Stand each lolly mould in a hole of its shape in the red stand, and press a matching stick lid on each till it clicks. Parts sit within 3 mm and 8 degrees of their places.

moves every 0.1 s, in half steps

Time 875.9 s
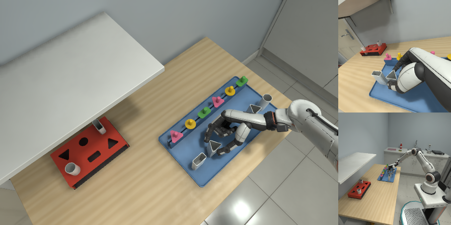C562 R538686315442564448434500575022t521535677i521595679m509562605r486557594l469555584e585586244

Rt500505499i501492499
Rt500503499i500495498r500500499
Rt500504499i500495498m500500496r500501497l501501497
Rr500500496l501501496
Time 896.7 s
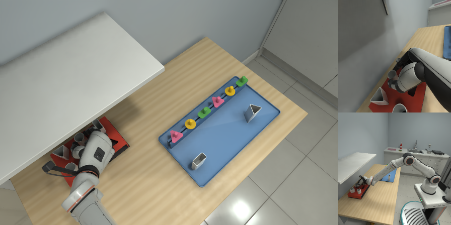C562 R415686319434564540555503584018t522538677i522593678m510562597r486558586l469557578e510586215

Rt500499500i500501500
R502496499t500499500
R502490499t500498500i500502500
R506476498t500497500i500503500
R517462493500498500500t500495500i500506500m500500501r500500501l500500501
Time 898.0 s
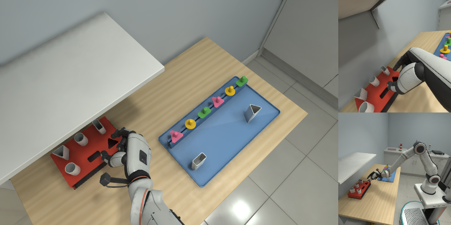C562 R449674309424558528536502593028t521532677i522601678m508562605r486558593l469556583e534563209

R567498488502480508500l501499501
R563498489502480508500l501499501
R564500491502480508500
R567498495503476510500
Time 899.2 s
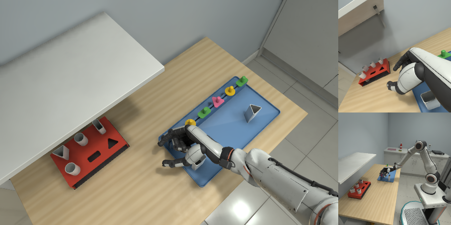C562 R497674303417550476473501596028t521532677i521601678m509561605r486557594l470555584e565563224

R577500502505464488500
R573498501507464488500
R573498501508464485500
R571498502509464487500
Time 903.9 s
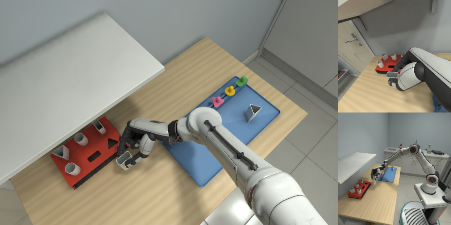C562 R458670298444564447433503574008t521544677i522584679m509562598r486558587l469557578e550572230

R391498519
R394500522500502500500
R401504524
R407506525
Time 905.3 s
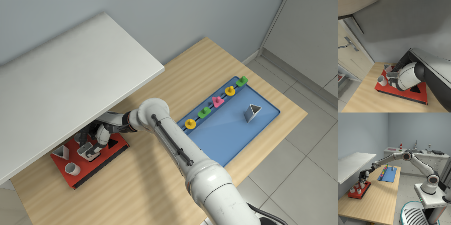C562 R427672306444564447434503575008t521544677i522584679m509562598r486558587l469557578e534588237

hold
hold
hold
R501504498501500502500
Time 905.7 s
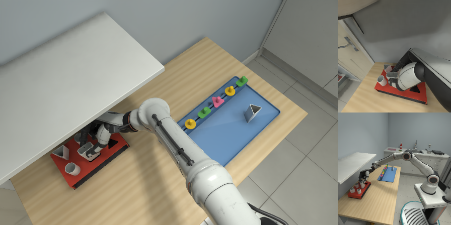C562 R427672307444564447434503575008t521544677i522584679m509562598r486558587l469557578e534587237

R501508498
R501510498
R502506499
R502506499
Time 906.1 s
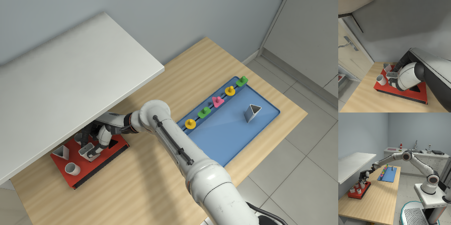C562 R427674307443563447434503575008t521544677i522584679m509562598r486558587l469557578e534589238

R501506498
hold
hold
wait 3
Rt502506499m500500499r500501499
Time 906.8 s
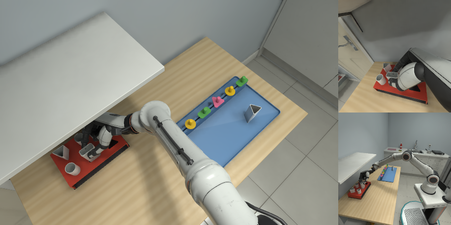C562 R427675307443563448434503575008t521544677i522584679m509562598r486558587l469557578e534589238

hold
hold
R499524498
R499546498
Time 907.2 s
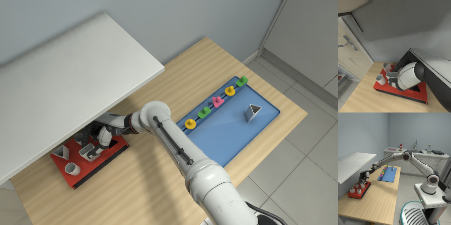C562 R427677307443564448434503575009t522544677i522584679m509563597r486559586l469557578e533590238

R501552496
R501532498
R501516498
hold
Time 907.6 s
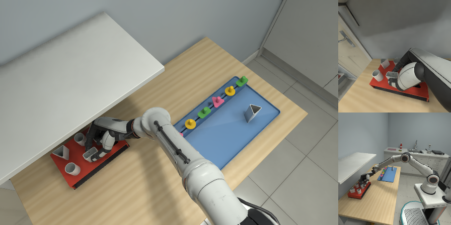C562 R427685306443563447434503575009t522544677i522584679m509563597r486559586l469557578e532594240

hold
R501500498500500500500t500505499i501496499
R501498498t500502500i500499500
R502496499t500499500i500501500
R502492499t500499500
R504476499t500498500i499502500
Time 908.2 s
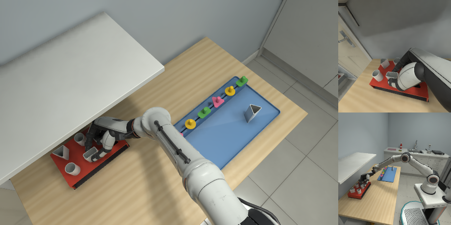C562 R427685306443563447434503575011t522542678i522585679m509563597r486559586l469557578e532594240

R510456499500502500500t500498500i499503500
R533438506500506500500t500495499i499507499m500500501r500500501l500500501
R557432512501510502500t500492499i499511499m500500503r500500503l500500502
R582438520501516502500t500488499i500515499m500500503r500498504l500500502
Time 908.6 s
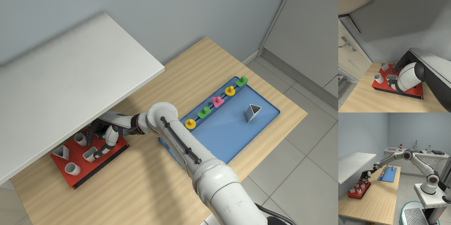C562 R434673308440563450437502578019t522537677i521592678m509563599r486559588l469557579e537584236

R597458524498518501500t500488500i500514500m500500503r500498504l500500502
R604476524498518501500t500494500m500500503r500500503l500500502
R608488525499518502500m500500503r500500503l501500502
R606494525499518502500m500499504
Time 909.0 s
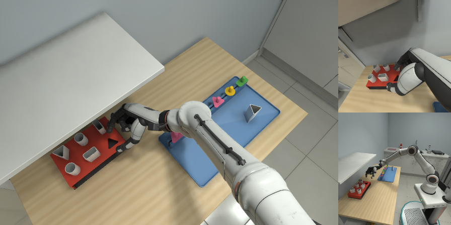C562 R455667314433562459450502586036t522527677i522606678m509563603r486557592l469557582e548574232

R608498525498518501500l501499501
R608498525498518501500l500499501
R608500525499520502500l500499501
R610500524501520502500l501499501
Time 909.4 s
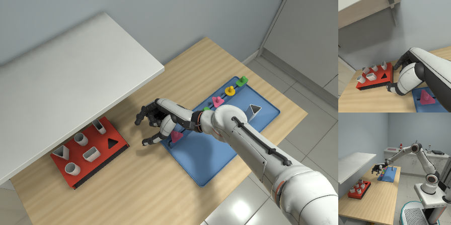C562 R478667320426560470463502593036t522527677i522606678m509561605r486557593l469556583e558569230

R608500525500520500500
R608498525500520500500l501500501
R608500525499520502500
R606498525499520502500
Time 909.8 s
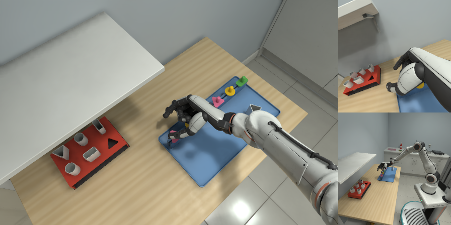C562 R501667327422559482478501598036t522527677i522606678m509561605r486557594l470556584e567566228

R606500525500520500500
R606498524500518500500
R606498525501520502500
R606498525501520502500
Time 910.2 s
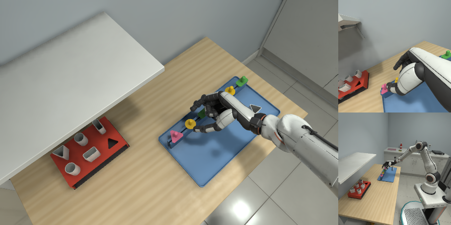C562 R524667333419558494493501600036t522527677i522606678m509561605r486557594l470556585e575565226

R604500524500520500500
R604500524500520500500
R604498524501520502500
R604498524501522502500
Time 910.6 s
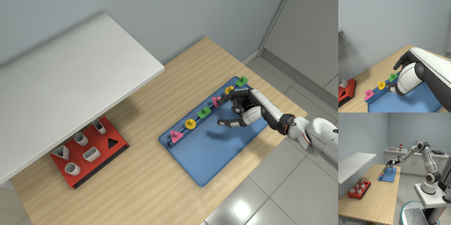C562 R547667339418557506508501600036t522527677i522606678m509561605r486557594l470556585e583566226

R604500526502522501500
R602504525502520499500
R602510525500520500500
R595522522501520502500
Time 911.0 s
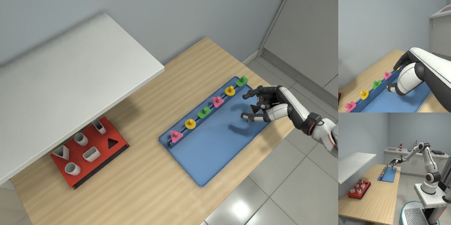C562 R570668346419556519523501597036t522527677i522606678m509561605r486557594l470556585e591568227

R579536518501518502500
R551542511
R522536504502506499500
R504520501
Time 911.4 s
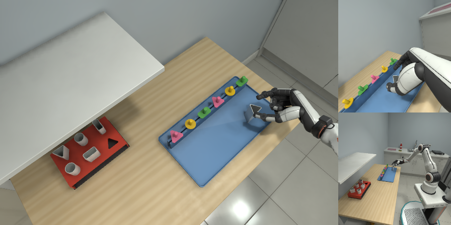C562 R582676349420555526531501595036t522527677i522606678m509561605r486557594l470556585e596574230

hold
R498498499499500498500
hold
hold
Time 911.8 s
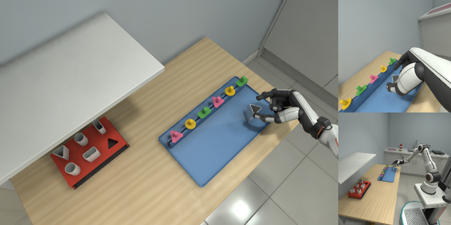C562 R582677349421555526532501595036t522527677i522606678m509561605r486557594l470556585e596574231

hold
hold
R498500499
hold
R498500499
R498498499
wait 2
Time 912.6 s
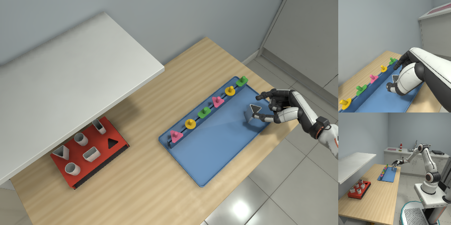C562 R582677349421555526532501595036t522527677i522606678m509561605r486557594l470556585e596574231

R499520498t500506500i500496500
R501542498
R499546498i500496500
R499532498t500504500i500496500
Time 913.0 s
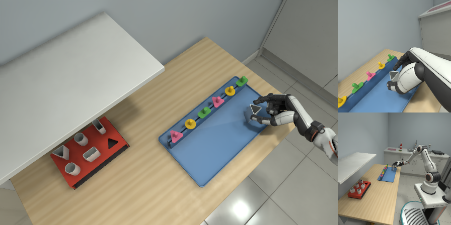C562 R582685349421555526532501595028t522533677i522602678m509561605r486557594l470556585e597577234

R499516498t500504500i500496500
Rt500504500i500496500
Rt500504500i500496500
Rt499504500i499496500
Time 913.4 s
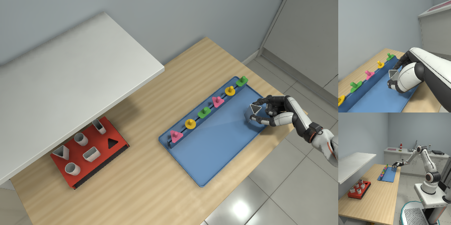C562 R582686349421555526532501595021t522538677i522597678m509561605r486557594l470556585e598579235

Rt499504500i499495500
Rt499500500i500499500
R499496498t501503499i501496499m500500498r500500498l500500499
R498480499m500500496r500500496l500500497
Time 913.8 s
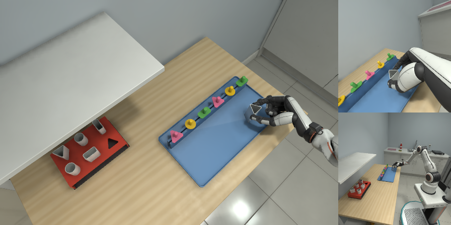C562 R582686349421555526532501595019t521538677i522596678m509562604r486557593l470556584e598579235

R495456497t501505499i500496499m500499495r500500496l500500496
R488428495m500500496r500501496l501501496
R478410494m500500496r500501497
R460402488m500501497r500501497l500501498
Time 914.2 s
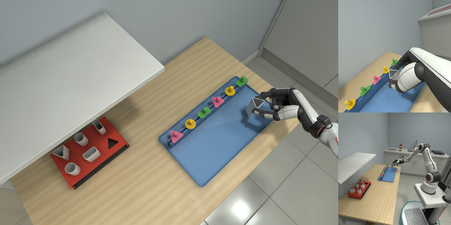C562 R579670348421555527532500595018t522539677i522596678m509562598r486557588l470557579e594571228

R442408484
R422424479
R409442477
R400460475
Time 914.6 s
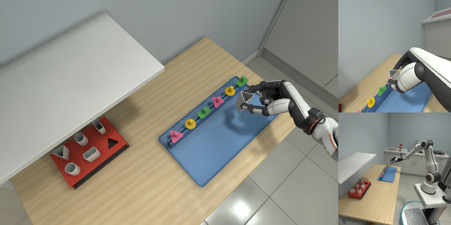C562 R562655344421556527533500595019t522539677i522596678m509562597r486558586l469557578e584560217

R396474476
R391486473
R391492471
R393494473
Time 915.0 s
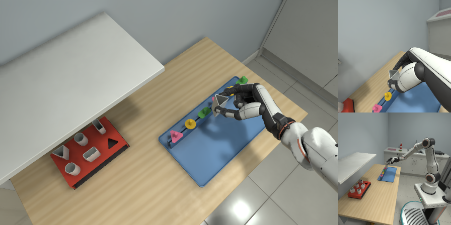C562 R539652339421556527532501595019t522539677i521596678m509562597r486558586l469557578e575555210

R393494473
R393496473
R395496472
R391494473
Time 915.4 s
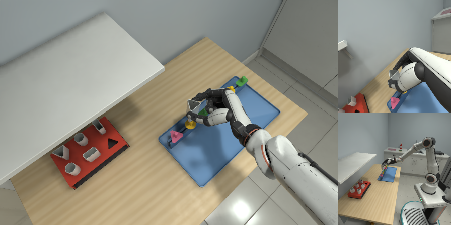C562 R515652333421556526532501595019t522539677i521596678m509562597r486558586l469557578e568553206

R393494473
R393496471
R393494471
R395494472
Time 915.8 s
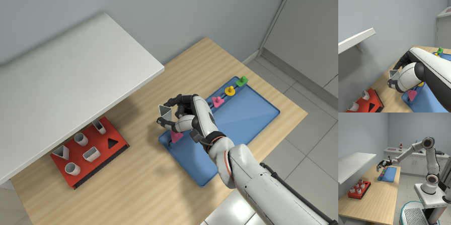C562 R495651328421556526532501595019t522539677i521596678m509562597r486558586l469557578e561552204

R394494475
R396496474
R393498473
R397506472
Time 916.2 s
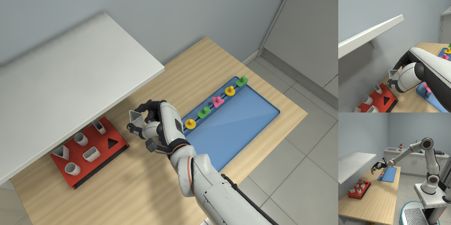C562 R468651322421556526532501595019t522539677i521596678m509562597r486558586l469557578e553554204

R395512472502498501500
R402530474
R409546479
R431564483
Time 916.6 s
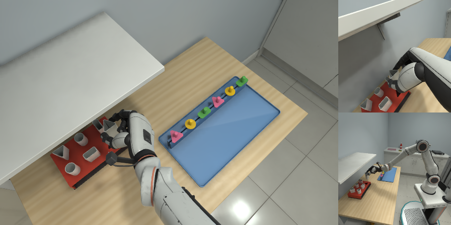C562 R447659317421556526531500595019t522539677i521596678m509562597r486558586l469557578e542559207

R453574488
R479564491
R493544496
R501520498
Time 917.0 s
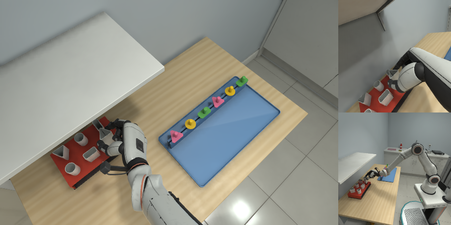C562 R442672316421555526531500595019t522539677i521596678m509562597r486558586l469557578e534566213

hold
hold
hold
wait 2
R504498501
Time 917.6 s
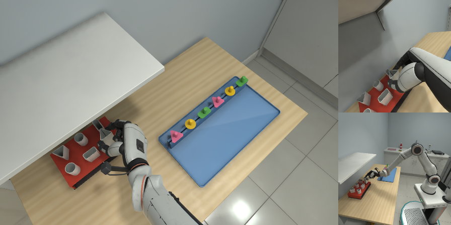C562 R443672316421555526531500595019t522539677i521596678m509562597r486558586l469557578e533566214

hold
hold
hold
R502502499
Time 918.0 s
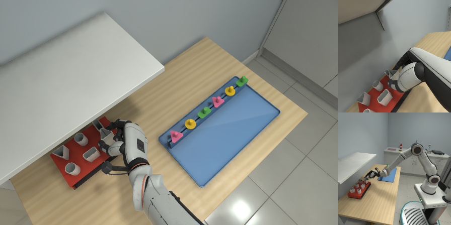C562 R443672316421555526531500595019t522539677i521596678m509562597r486558586l469557578e533566214

R502508501499502498500
R502512501
R499510498
R501508498
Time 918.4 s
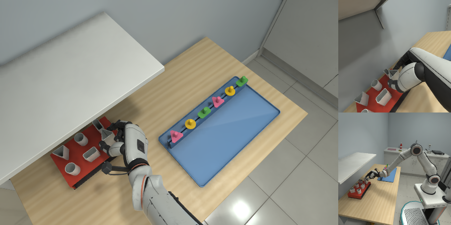C562 R443675317422556526532500595019t522539677i522595678m509562597r486558586l469557578e532567215

R501508498
hold
R502504499t498504499r500501499
hold
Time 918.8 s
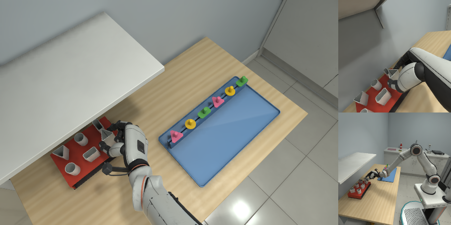C562 R443675317422556526532500595019t522539677i522595678m509562597r486558586l469557578e532568215

hold
R502490499
R501482498498498501500
R501482498
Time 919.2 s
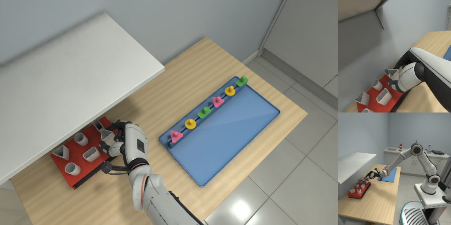C562 R443673317421556525531501595019t520539676i522595678m509562597r486559586l469557578e533567214

hold
hold
hold
R501500498497504503500
R499502498495506503500
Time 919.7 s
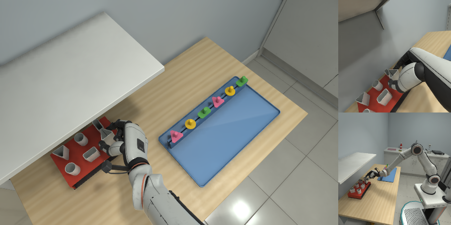C562 R443673316421556526532502595019t520539676i522595678m509562597r486559586l469557578e533566214

R499504498496504501500t501504499
R502506499
R502504499
R502504499
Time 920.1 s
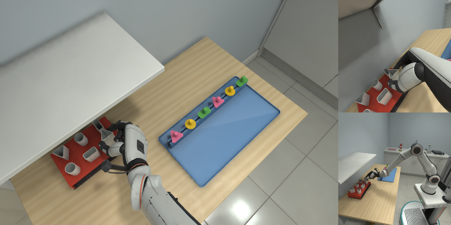C562 R443675316421556526534504594018t521539676i522596678m509562597r486559586l469557578e532567214

R502506499
R502508499
hold
R501500498
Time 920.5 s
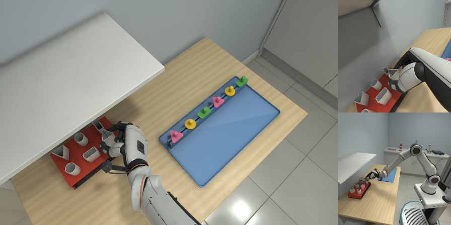C562 R443676317421556526534504594018t521539676i522596678m509562597r486559586l469557578e532568215

hold
hold
R501524498502500499500
R501548498
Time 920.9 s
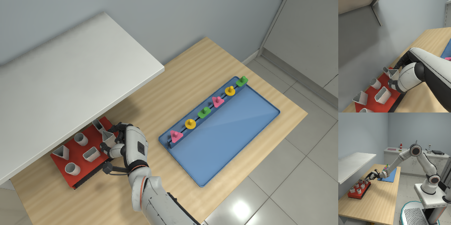C562 R443680316422556526534503594018t521539676i522596678m509562597r486559586l469557578e531569216

R499552498
R500532500
R502514499
R504504499
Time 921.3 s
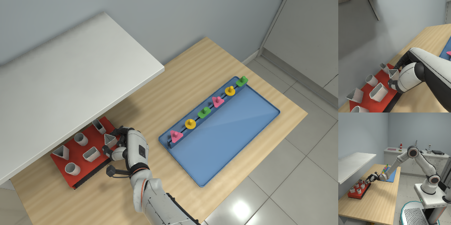C562 R443686316421556527534503594019t521539676i522595678m509562597r486559586l469557578e528573219

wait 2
Rt500503500i500497500
R502498499t500501500i500499500
R502496499t500499500i500501500
R502490499t500499500i500501500
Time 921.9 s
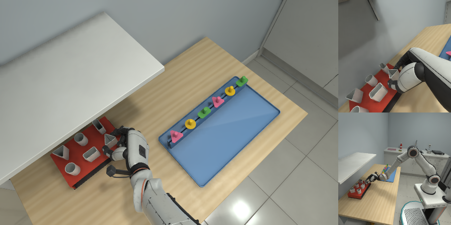C562 R443686316422556526534503594020t522538677i522597678m509562597r486559586l469557578e528573219

R504474499502502499500t500498500i500502500
R509456502502504499500t500498500i500503500
R525438508500512500500t500494500i500505500m500500501r500500501l500500501
R548430516499520498500m500500503r500500503l500500502
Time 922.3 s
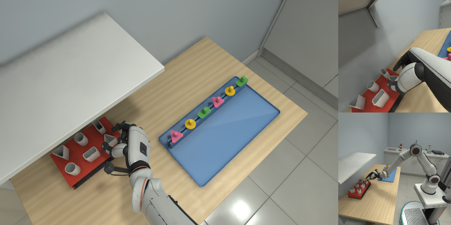C562 R447676318423556532540503592027t521533677i522601678m509562598r486558586l469557579e531568215

R568442523499528496500t500496500m500499505r500498504l500500502
R581462530499536496500m499500506r500498504l500500502
R583486532499538496500m499500503r500500503l500500502
R583496532499540496500m500501503r500500503l500500502
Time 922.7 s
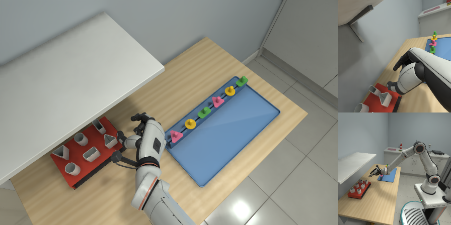C562 R464669325435558549562502579030t521531677i522603678m509562603r486557591l469557582e536563210

R585502531497540497500r500500503l501500502
R583504532497538497500l501499501
R585504533499540496500l501499501
R583504534499540496500l500499501
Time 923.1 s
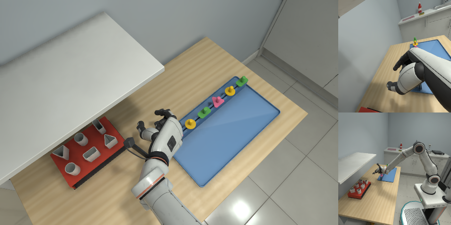C562 R483670333452560564581502558030t521531677i522603678m509562605r486557594l470556584e536563212

R583504534497540497500l500499501
R583504534497538497500
R583504534497540497500
R584504536497540497500
